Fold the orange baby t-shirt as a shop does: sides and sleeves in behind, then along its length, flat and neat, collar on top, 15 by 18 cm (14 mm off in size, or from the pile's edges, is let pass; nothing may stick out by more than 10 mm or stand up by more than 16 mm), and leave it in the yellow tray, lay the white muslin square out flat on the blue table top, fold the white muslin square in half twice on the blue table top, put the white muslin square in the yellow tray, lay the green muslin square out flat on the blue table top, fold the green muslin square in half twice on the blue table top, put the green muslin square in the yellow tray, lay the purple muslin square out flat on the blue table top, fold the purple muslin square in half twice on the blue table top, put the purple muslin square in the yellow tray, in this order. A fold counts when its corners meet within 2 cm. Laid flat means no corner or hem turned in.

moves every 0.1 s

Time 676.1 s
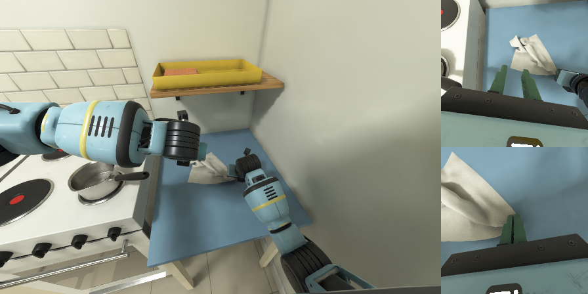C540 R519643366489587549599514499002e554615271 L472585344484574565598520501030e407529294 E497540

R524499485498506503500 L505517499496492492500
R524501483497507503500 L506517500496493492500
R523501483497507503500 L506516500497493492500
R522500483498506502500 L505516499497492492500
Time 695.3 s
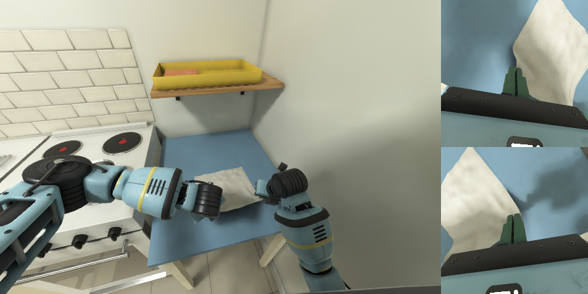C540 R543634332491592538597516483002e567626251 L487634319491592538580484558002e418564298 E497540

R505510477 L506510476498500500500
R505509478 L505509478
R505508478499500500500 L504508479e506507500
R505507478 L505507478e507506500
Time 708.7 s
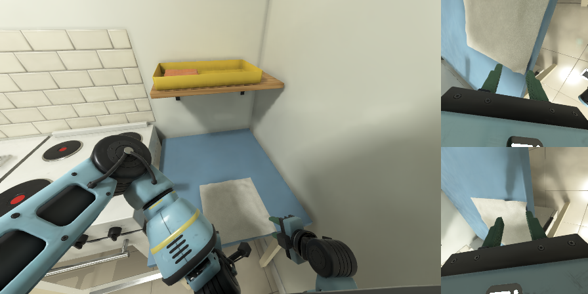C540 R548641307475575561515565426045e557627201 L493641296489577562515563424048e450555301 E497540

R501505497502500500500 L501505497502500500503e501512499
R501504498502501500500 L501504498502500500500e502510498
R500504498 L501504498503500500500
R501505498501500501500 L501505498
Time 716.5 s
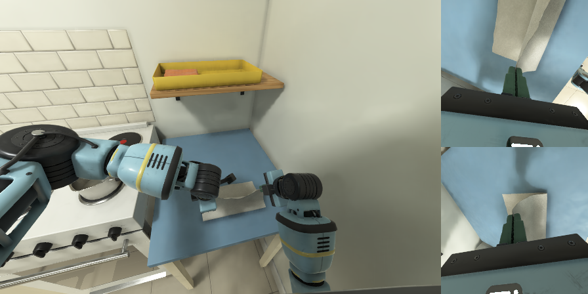C540 R541626338480583551519555418002e553627246 L485625326490594531521533408002e419547300 E497540

R494509522488501496500 L494509523489500499500
R495510520488501496500 L494510522490500499500
R496511519489500497500 L495512520491500499500
R496513517489500498500 L496513519492500499500
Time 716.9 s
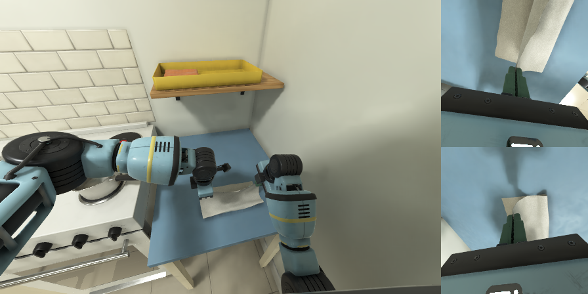C540 R540630346484591538520540411002e552622260 L483629334491598519522520404002e420551300 E497540

R496515515490500498500 L497514517492500499500
R496516513490500498500 L497515515494500500500e510509502
R496515512491500498500 L496516514495499500500e511509501
R497514511492500498500 L497515512495499499500
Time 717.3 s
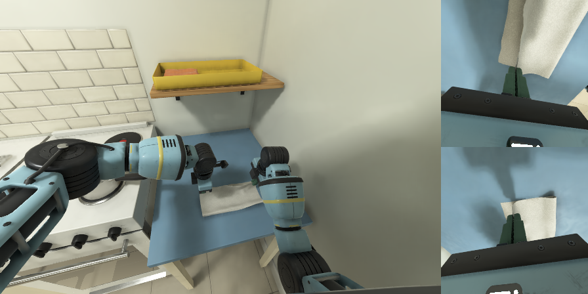C540 R538637352488597522521524405002e551617269 L481636342491599508523509403002e424556301 E497540

R498512510493499498500 L497513511496500499500
R498512507493500498500 L497514508496500499500
R499509506494500499500 L498512507497500499500
R499508505494500499500 L499510506497500500500
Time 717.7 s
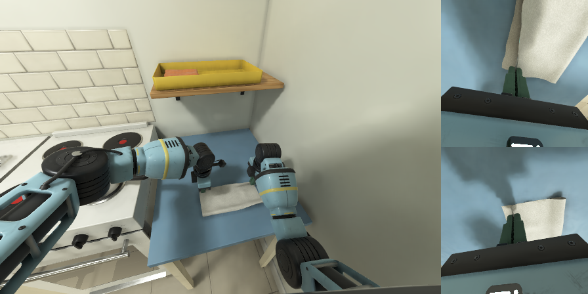C540 R537642356490599512522514403002e550612275 L480642346493600502523503403002e427561300 E497540

R499507504495500499500 L499509505498500500500
R499504502 L500505503
R500502500
L500500500
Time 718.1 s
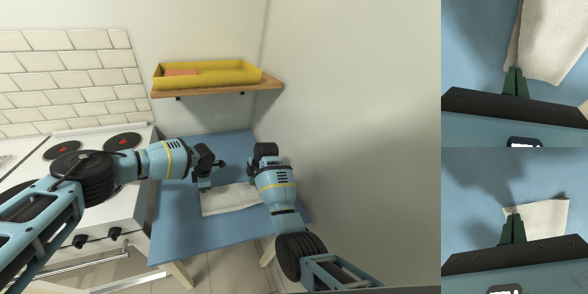C540 R537643356491599509522511403002e550610277 L480644347493600501522502403002e429563300 E497540

hold
hold
hold
R500502501499500499500 L499501501499500500500
R499503502498500499500 L499503503
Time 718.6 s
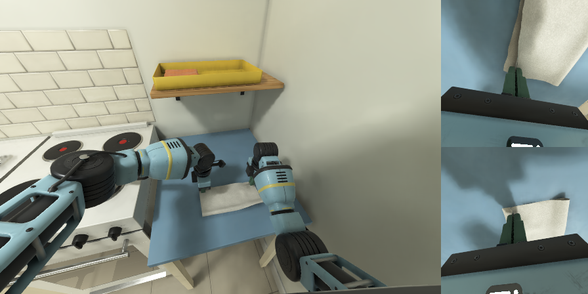C540 R537644357491599509522510403002e550610278 L480644347493600500523502403002e429563300 E497540

R499505504497500500500 L500505504
R499505504497500500500 L500505504499500500500
R500505503498500499500 L499505503
R500506502498500499500 L499504503
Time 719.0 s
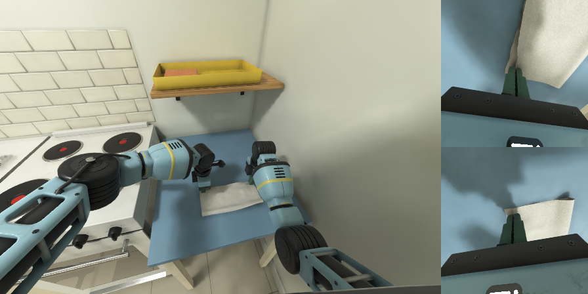C540 R537645358492600505522507403002e550607281 L480646349493600499523500403002e431565300 E497540

hold
hold
hold
hold
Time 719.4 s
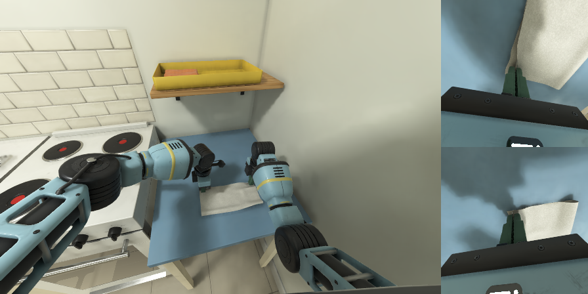C540 R537647358492600504522505403002e550607281 L480646349493600499523501403002e431565300 E497540

R499500502500500500510 L499500502500500500510
R499500504500500500516 L499500504499500500516
R499500505 L499500505
R499500505500500500508 L499501505500500500508
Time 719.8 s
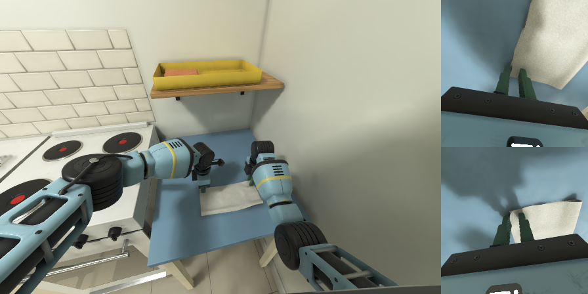C540 R537647360492600503522505403024e550606282 L479646351493600498523500403024e433565300 E497540

R498500506 L499501504
R498499505 L499500504
L500500503
R500500501
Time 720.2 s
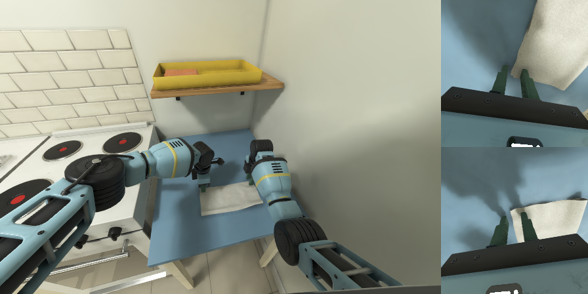C540 R536647361492600504522505403026e550604284 L479646352493600498522500403026e434566300 E497540

L500500500
hold
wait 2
R500495500501500500500 L500495501
R500490501502500500500 L500490501
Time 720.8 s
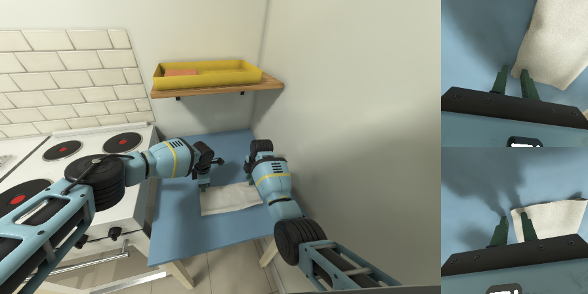C540 R536646362492600504522506403026e550604284 L479646352493600498523500403026e434566300 E497540

R499486502502500501500 L500486502
R499485502502500501500 L500485502
R500485502503500501500 L500485502
R500489501 L499489501
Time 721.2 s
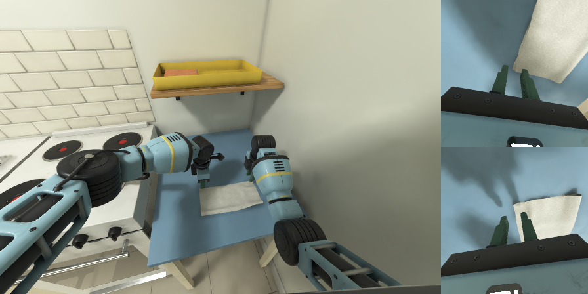C540 R536640362491599508522510403026e550604284 L479639353493600499523500403026e432562301 E497540

R500494501501500500500 L499494501
hold
hold
hold
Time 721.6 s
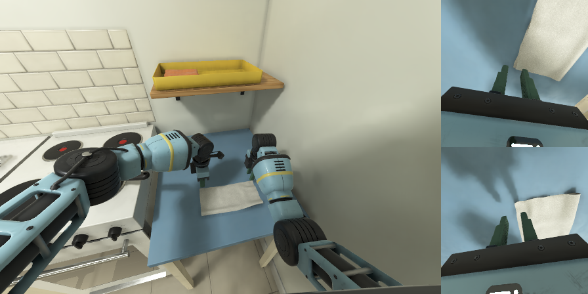C540 R536638363491599509522511403026e549604284 L479638353493600499523500403026e432562301 E497540

R498500498501496499503 L500497491503500499504e487491501
R496500497501492498507 L500494482506500498510
R494500495502490498500 L500493475508500498500
R493500495502489498505 L501493470509501498509
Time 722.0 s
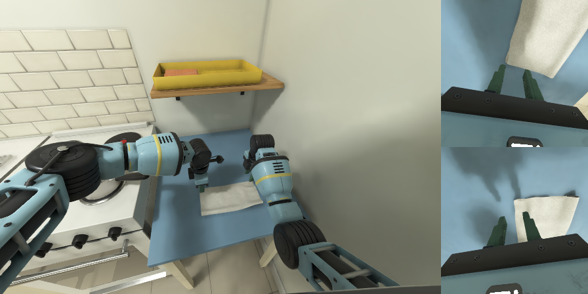C540 R534638361492599510531512406033e550605283 L479636347495600506523507403036e423557300 E497540

R493501494502488498500 L504492465511501498500
R493500494502487497505 L506493461512501498510
R492500493502486497500 L508495458513501499500
R491500493502485497506 L510497457514501499512e496494499
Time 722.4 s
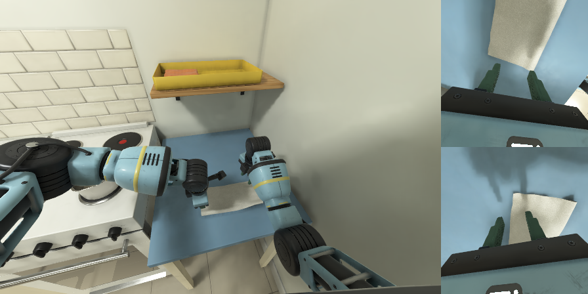C540 R531638358495599512552513416048e550607280 L482633328498596527521527406061e413553298 E497540

R491500494503484497500 L513500457514501500500
R491500494503484497506 L516501458514501500512
R491501493502484497500 L518503460514500501500
R491501493502483497506e506505497 L519504463513501501509
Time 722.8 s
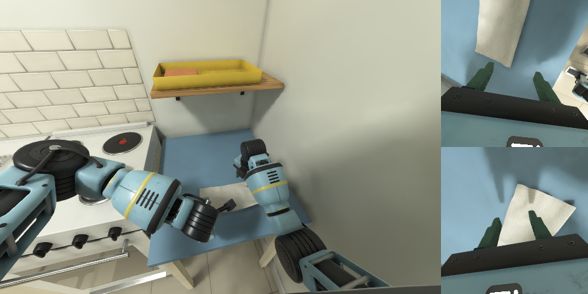C540 R526638355496599515571513431060e550609278 L488634311498588547520547414086e419556300 E497540

R490500493503482497500 L519505467512501501500
R490500492502482497507 L518505471511501501507
R489500493502483497500 L516505476510501501500e536515501
R490501493502483497506 L513505482507500501500
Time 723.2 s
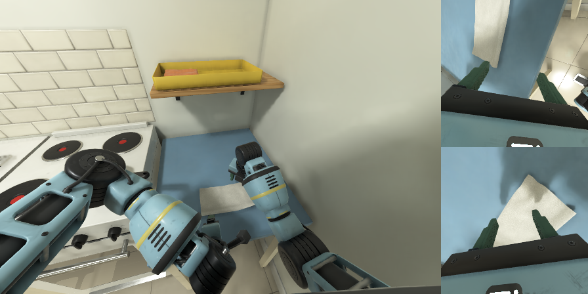C540 R522638352497598517587511453073e552611277 L496636299498580560518560422095e433563300 E497540

R490501493502483497500 L508503490504500501500
R490500493502483497505
R489500493502484497500
R490501493501485498505 L499501500
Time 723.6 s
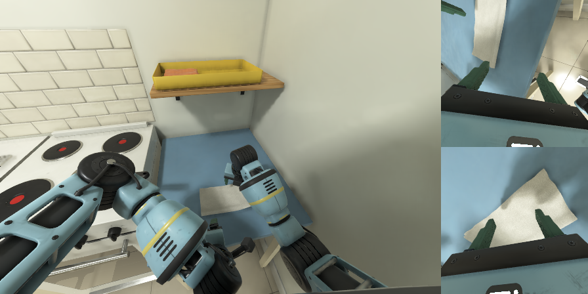C540 R518638349497598519596508473079e554612275 L497636297497578562518562423095e438565300 E497540

R491501494501485498500
R492501494501486497504
R492501494501487497500
R493501495501488498503
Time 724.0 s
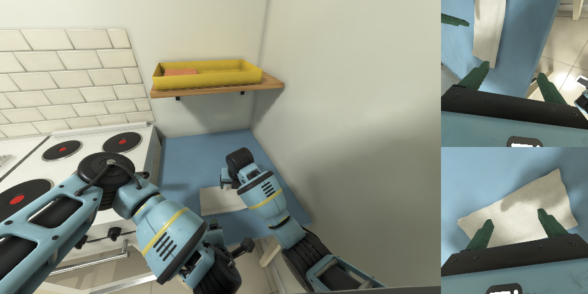C540 R514639346497598520600504497091e555613275 L497636297497578562518562423095e438565300 E497540

R494501496501489499500
R494501496500490499503
R495502496500492498500
R496502497500493498500
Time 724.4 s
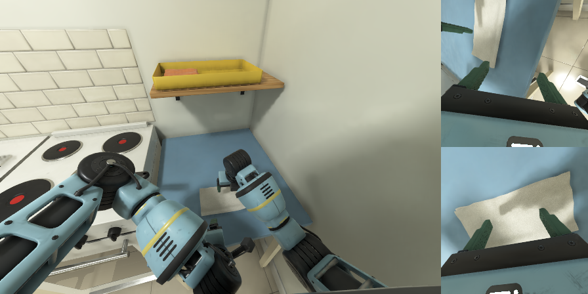C540 R512639345496598520600502509094e556613275 L497636297497578562518562423095e438565300 E497540

R496501498500494499500
R497501498500495499500
R498502499500496499500
R499502499500497500503
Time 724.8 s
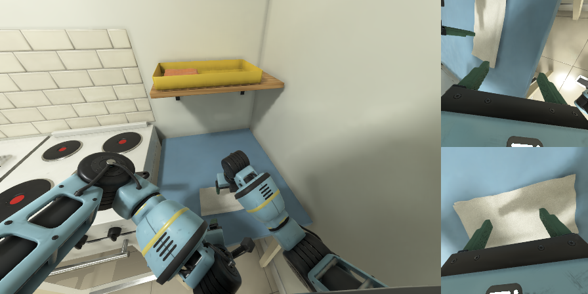C540 R510640344496598520598500518094e556613275 L497636297497578562518562423095e438565300 E497540

hold
R499502500500499500500
R499503500
R500504499
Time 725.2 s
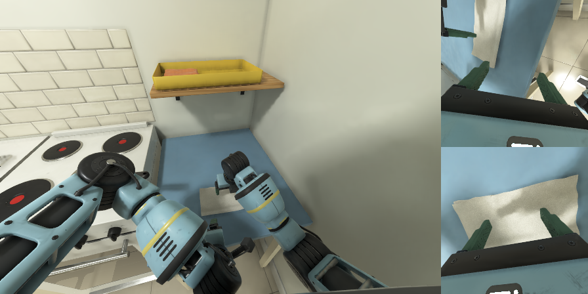C540 R510641344496598520598500519097e556613275 L497636297497578562518562423095e438565300 E497540

R500505499499500500500
R500507500498500499500
R500507500498500499500
R500507500498500500500
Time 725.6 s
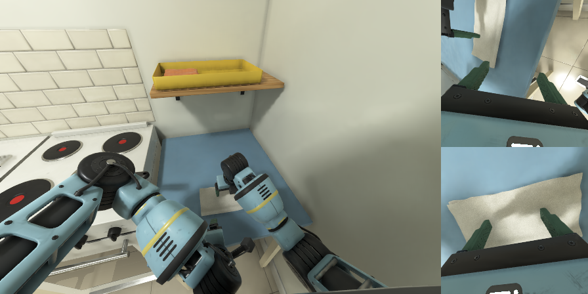C540 R510644344497598518598500519097e556613275 L497636297497578562518562423095e438565300 E497540

R500506500498500500500
R500506500
R500505500499500500500
R500505500498500500500
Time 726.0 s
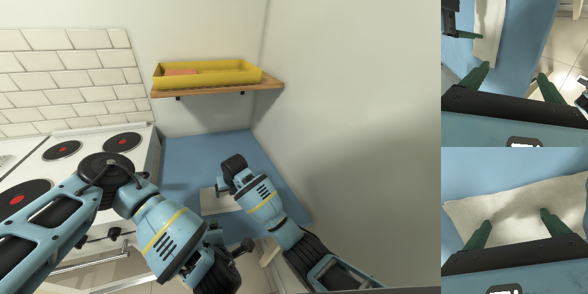C540 R510646344497599515598500519097e555613275 L497636297497578562518562423095e438565300 E497540

R500504500
R500503500499500500500
R500502500
hold
hold
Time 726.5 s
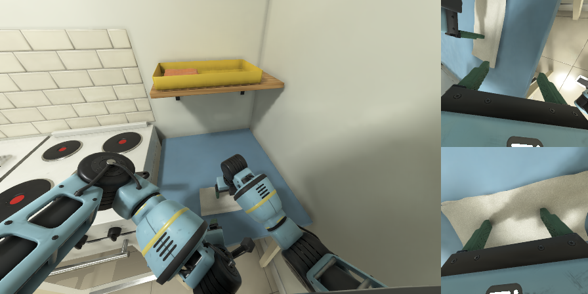C540 R510647344497599514598500519097e555613275 L497636297497578562518562423095e438565300 E497540

hold
R500501500
hold
R500501500500499500500
R499500500500496500497
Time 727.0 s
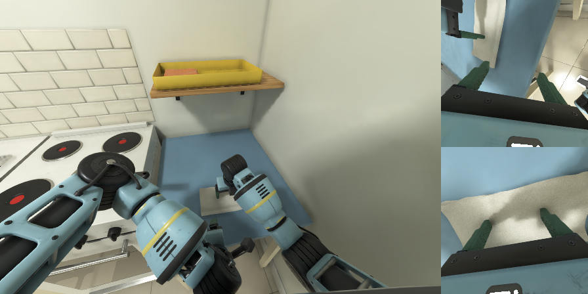C540 R510647344497599514598500520096e555613275 L497636297497578562518562423095e438565300 E497540

R499500499500493500509
R499500499500489500500
R499500499500486500500
R498500499500484500500
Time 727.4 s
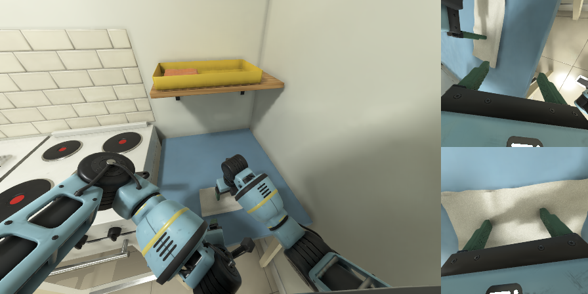C540 R510648343495599513594500534096e557612276 L497636297497578562518562423095e438565300 E497540

R497500498500484500500
R498500498500485500500
R499500498500487500500
hold
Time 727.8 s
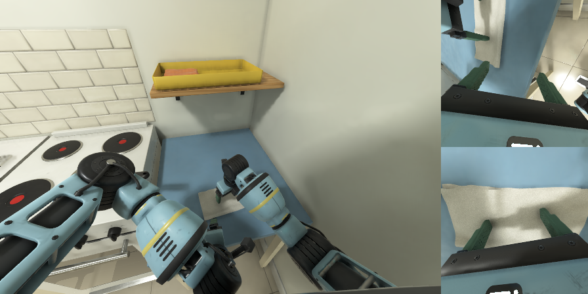C540 R509647342493599512584500554096e559612277 L497636297497578562518562423095e438565300 E497540

R499500500500498500500
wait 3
R500501500
hold
hold
R500502500
hold
hold
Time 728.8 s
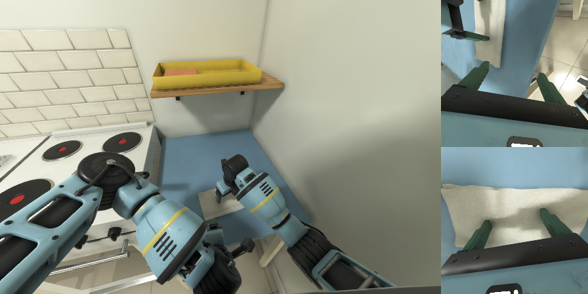C540 R509648343492599512583500556096e559612277 L497636297497578562518562423095e438565300 E497540

R500502499500497500500
R500502499500494500500
R499502499500492500500
R499502499500490500500
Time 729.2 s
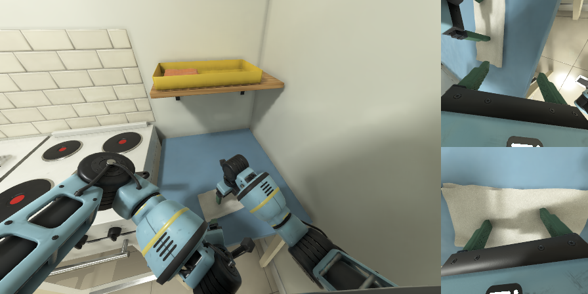C540 R508648342491599511578500563096e560611277 L497636297497578562518562423095e438565300 E497540

R499502498500489500500
R499502498499489500500
R500502499499490500500
R500502500500492500500
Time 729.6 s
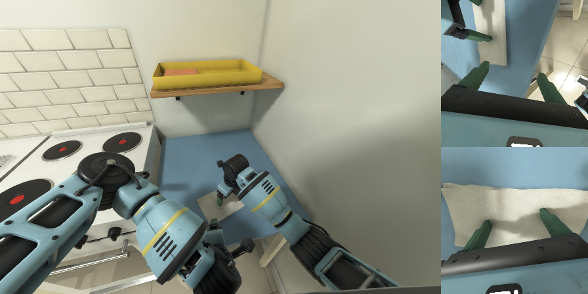C540 R508648342490599509568500574096e561611278 L497636297497578562518562423095e438565300 E497540

hold
hold
hold
R500502499500497500500
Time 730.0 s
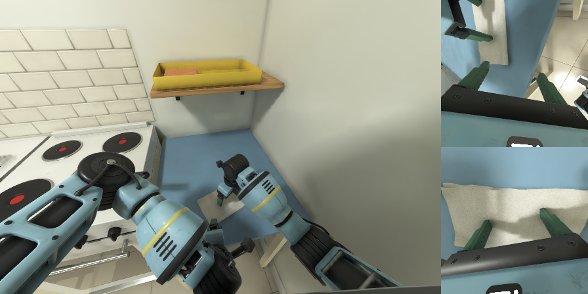C540 R508648342489599509566500575096e561611278 L497636297497578562518562423095e438565300 E497540

R500502499500493500500
R499502498500491500500
R499502498500490500500
R500502498500489500500
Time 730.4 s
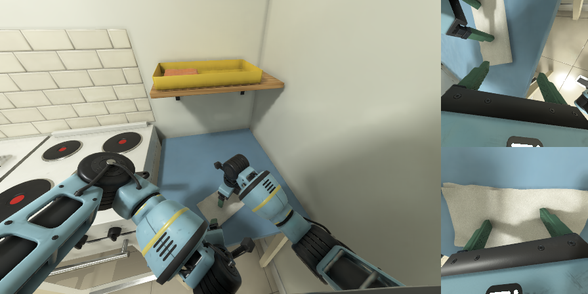C540 R507648341488599508555500583096e562610279 L497636297497578562518562423095e438565300 E497540

R500501499500487500500
R500501498499485500500
R500502498500485500500
R499502498500484500500
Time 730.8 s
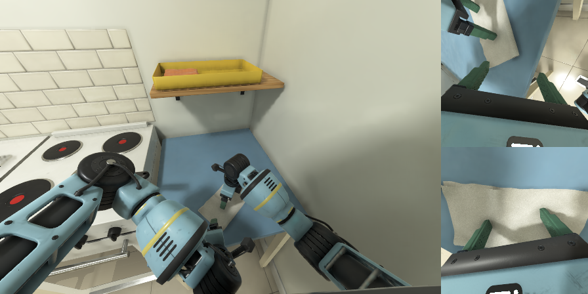C540 R507648340487599506537500593096e564609280 L497636297497578562518562423095e438565300 E497540

R499501497500483500500
R500501497500482500500
R500501497500482500500
R500501498500482500500
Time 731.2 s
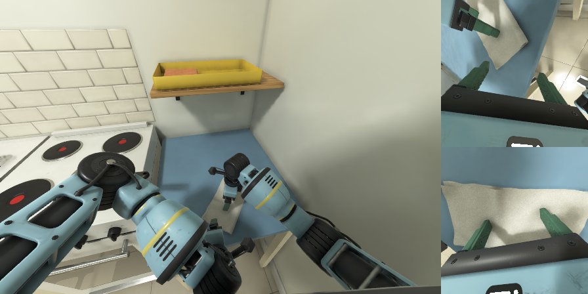C540 R507648339486599502514500599096e566608282 L497636297497578562518562423095e438565300 E497540

R499501497499482500500
R499501497500482500500
R500501497500483500500
R500501497500484500500
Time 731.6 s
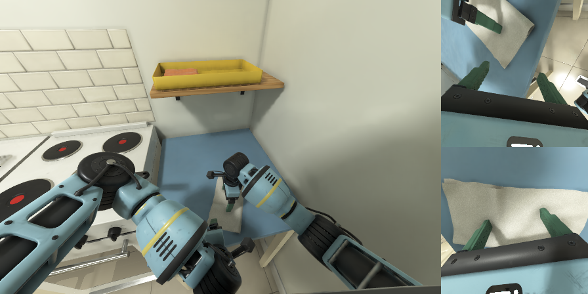C540 R507648338486599499488500599096e567606284 L497636297497578562518562423095e438565300 E497540

R500501498500484500500
R500501497500485500500
R501501498500487500500
R500501498499488500500
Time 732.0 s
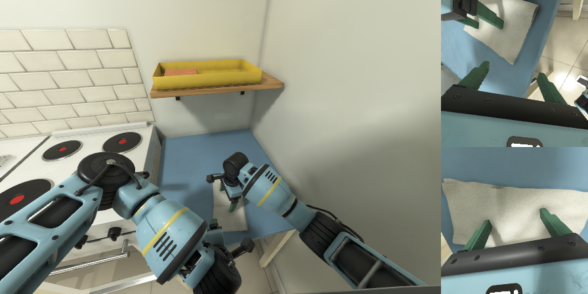C540 R507648337487599496467500594096e568604285 L497636297497578562518562423095e438565300 E497540

R500501498499490500500
R500501498500491500500
R500501498500493500500
R499501499500496500500
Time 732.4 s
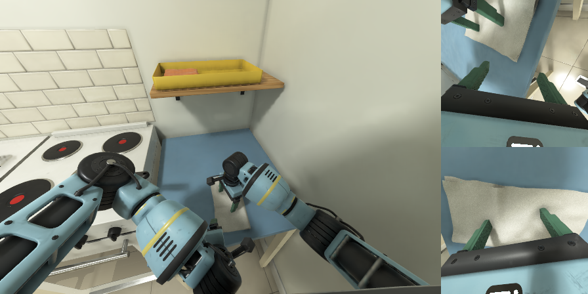C540 R507648336488599494454500589096e568603286 L497636297497578562518562423095e438565300 E497540

hold
hold
R500501499499498500500
R500501499500496500500
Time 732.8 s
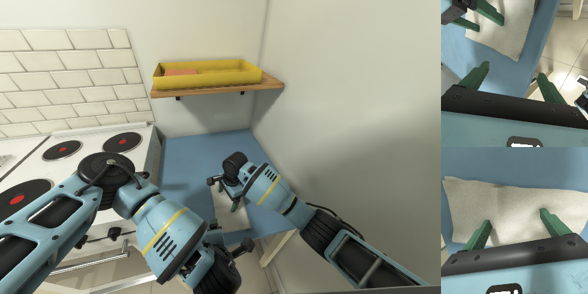C540 R507648336488599493452500587096e568603286 L497636297497578562518562423095e438565300 E497540

R500501499500495500500
R500501499500496500500
hold
R500501499500499500500
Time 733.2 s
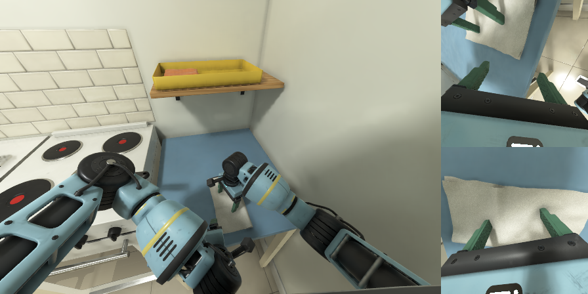C540 R507648336488599493448500585096e568603286 L497636297497578562518562423095e438565300 E497540

hold
R500501500
hold
R500499500
R500497500
R500494500
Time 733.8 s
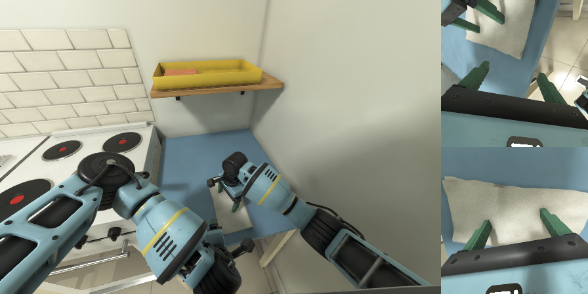C540 R507648335489599493447500585096e568603286 L497636297497578562518562423095e438565300 E497540

R500492500
R500492501
R500492501501502501500
R499491502503504502500
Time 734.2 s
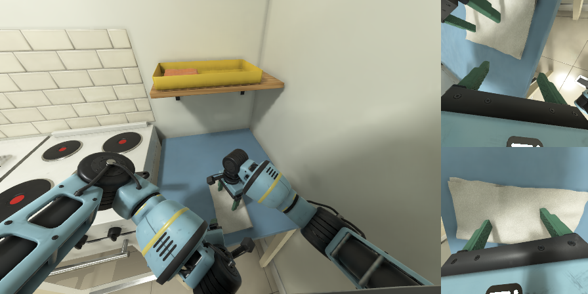C540 R507644336488599494448499585096e569602287 L497636297497578562518562423095e438565300 E497540

R500492503505507502500
R500492504507510503500
R499493505509512504500
R499494506510513504500
